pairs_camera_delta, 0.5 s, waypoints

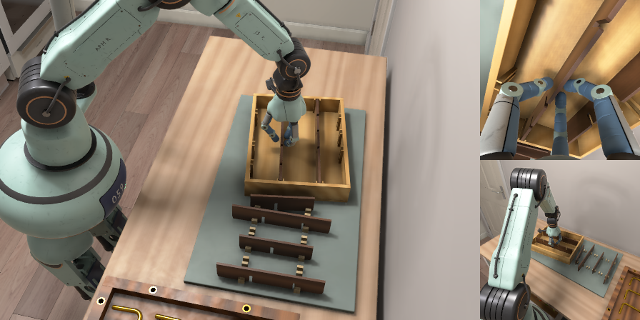R 115 -58 1368, 0 68 73, 100 5 -5, 17, tips 0 -20 146, 11 8 145, -12 9 146. Base. Camera 1024, 0 -68 -73

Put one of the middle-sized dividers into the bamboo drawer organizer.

position x=-12 y=+35 z=-92 rotation rx=+0.1 ry=-12.2 rz=-13.0 grip=+23 thumb thumb_x=+0 thumb_y=-7 thumb_z=+1 index index_x=+12 index_y=+5 index_z=+1 middle middle_x=-11 middle_y=+5 middle_z=+0 | base forward=+0 left=+0 turn_left=+0.0
